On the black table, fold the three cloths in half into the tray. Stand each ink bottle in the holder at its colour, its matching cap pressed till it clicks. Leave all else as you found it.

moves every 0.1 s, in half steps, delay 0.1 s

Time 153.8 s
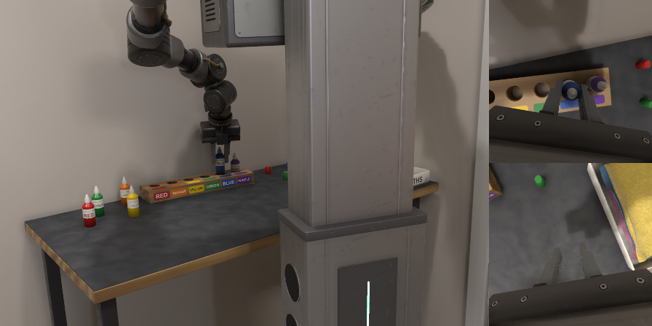C514 R551581604493598519593500536030e608482605 L477592627493593537598500520027e444502559

L500510500
L499510499
L499510499
L500510500
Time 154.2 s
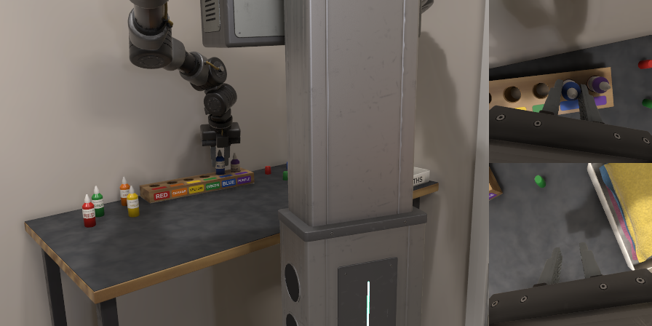C514 R551581604493598519593500536030e608482605 L477594627493593537598500520027e445503559

L500510500
L500510500
L501510499
L501508499
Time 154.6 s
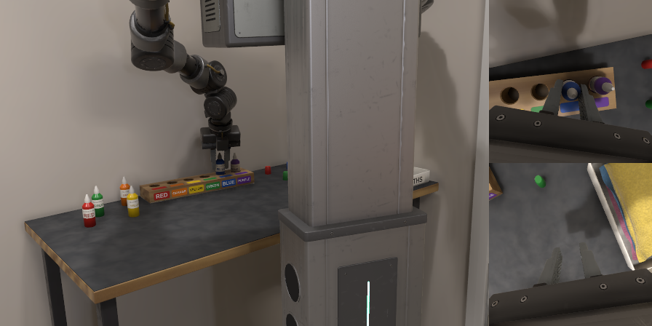C514 R551581604493598519593500536030e608482605 L477597627493593537598500520027e446505558

L500506500
L500504500
L500504500
L500504500
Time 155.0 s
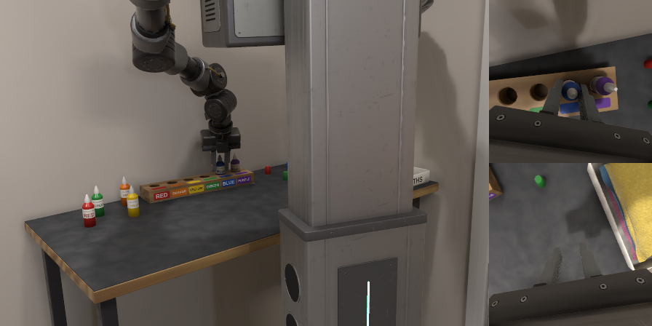C514 R551581604493598519593500536030e608482605 L477598627493593537598500520027e447505558

L500504500
L500504500
hold
L500500500
hold
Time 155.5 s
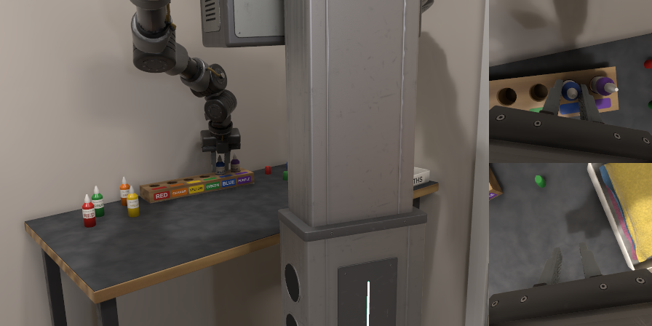C514 R551581604493598519593500536030e608482605 L477598627493593537598500520027e447506558

hold
hold
hold
hold
L500500500500500500511
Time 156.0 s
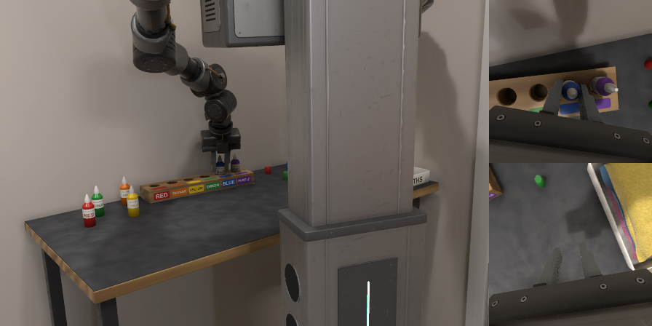C514 R551581604493598519593500536030e608482605 L477598627493593537598500520027e447506558

hold
hold
hold
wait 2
L503486494
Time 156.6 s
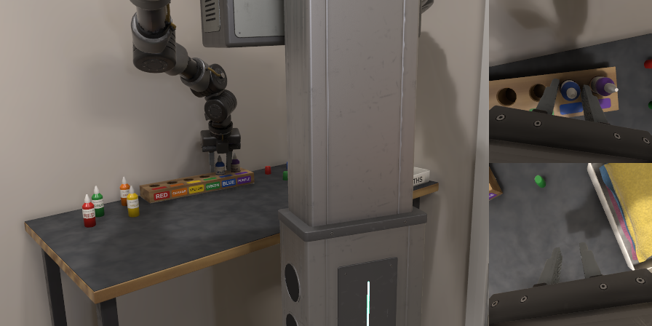C514 R551581604493598519593500536030e608482605 L477598628493593537598500520038e447506558

L504474490
L505462488
L504462484
L504460484
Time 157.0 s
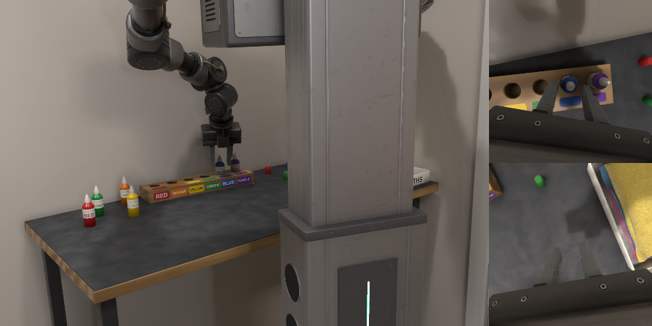C514 R551581604493598519593500536030e608482605 L478593626493593537598500520038e443504558

L501464484
L496468483
L489476482
L479480478
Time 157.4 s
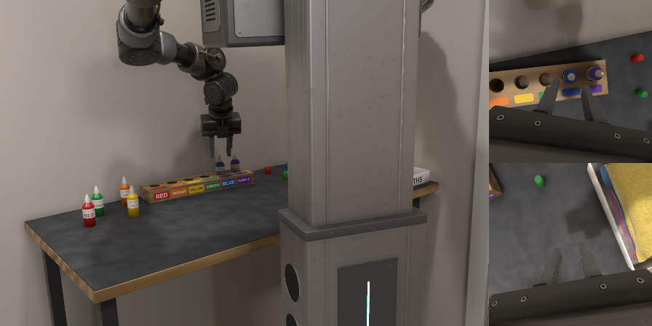C514 R551581604493598519593500536030e608482605 L478585622493593537598500520038e438501558

L470484473e460490490
L459486465
L449486458499498499500
L440488453
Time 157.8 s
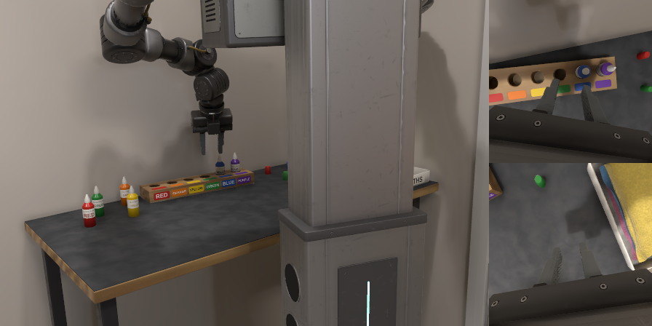C514 R551581604493598519593500536030e608482605 L471582616493593537598500520038e430500555

L437490450500498500500
L438494449499498501500
L440496450499498501500e440492462
L443498453500498500500e442488460
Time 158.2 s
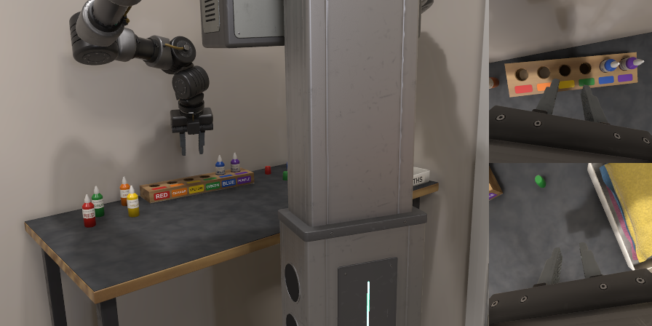C514 R551581604493598519593500536030e608482605 L458580606492593537598500521038e415499548

L443498453500498500500
L444498454500498500500
L443500453500498500500
L444500454500498500500
